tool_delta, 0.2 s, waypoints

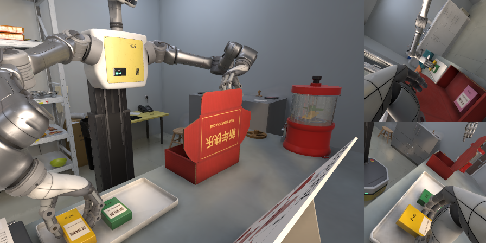R -241 331 378, 0 100 0, 69 0 72, 41, tips 14 21 134, 25 78 135, 7 78 135, -12 77 131. L 204 115 822, 3 91 -41, 77 24 59, 79, tips 11 -4 134, 25 -98 135, 6 -99 135, -12 -99 131. Base. Camera 1165, 0 25 97, 100 0 0

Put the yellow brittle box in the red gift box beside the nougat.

R505521467500500501486t501512498i500493499m500497499r500498500 L500500500500500500501t500499500i500500500m500500500r500500500 B500500500
